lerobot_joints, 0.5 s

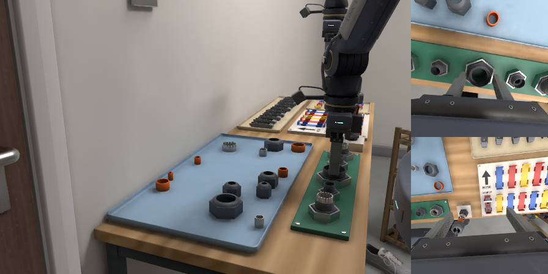R joints 4 3 -16 95 -19 75 -16, 372 -404 1055, 1 0 -100, 0 -100 0, 110. L joints -51 39 -9 119 -15 37 61, 303 -18 873, 1 0 -100, 9 -100 0, 54. Torso joints 490. Base. Camera 240 806 1164, 39 -88 -28, -91 -41 -1
{"right_j1.pos": 4.4, "right_j2.pos": 3.1, "right_j3.pos": -15.6, "right_j4.pos": 95.2, "right_j5.pos": -18.5, "right_j6.pos": 75.0, "right_j7.pos": -16.2, "right_grip.pos": 100, "left_j1.pos": -50.7, "left_j2.pos": 38.6, "left_j3.pos": -9.2, "left_j4.pos": 119.4, "left_j5.pos": -15.4, "left_j6.pos": 36.7, "left_j7.pos": 61.4, "left_grip.pos": 49, "t1.pos": 490.0, "forward.pos": 0.0, "left.pos": 0.0, "turn_left.pos": 0.0}

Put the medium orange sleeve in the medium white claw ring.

{"right_j1.pos": 4.4, "right_j2.pos": 3.0, "right_j3.pos": -15.6, "right_j4.pos": 95.2, "right_j5.pos": -18.5, "right_j6.pos": 75.0, "right_j7.pos": -16.2, "right_grip.pos": 100, "left_j1.pos": -40.8, "left_j2.pos": 43.4, "left_j3.pos": -7.5, "left_j4.pos": 102.0, "left_j5.pos": -15.5, "left_j6.pos": 47.3, "left_j7.pos": 47.5, "left_grip.pos": 34, "t1.pos": 490.0, "forward.pos": 0.1, "left.pos": -0.1, "turn_left.pos": 0.0}
